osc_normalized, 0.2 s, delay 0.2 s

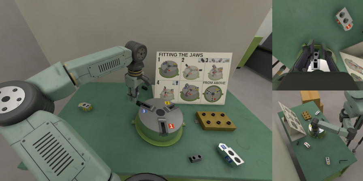R 635 127 108, -1 3 -100, 95 -32 -2, 22. Base. Camera 239 23 486, 76 18 -63, 23 -97 0

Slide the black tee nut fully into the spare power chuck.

[-0.005, -0.007, 0.000, -0.005, 0.000, -0.005, 0.69, 0.000, 0.000, 0.000]
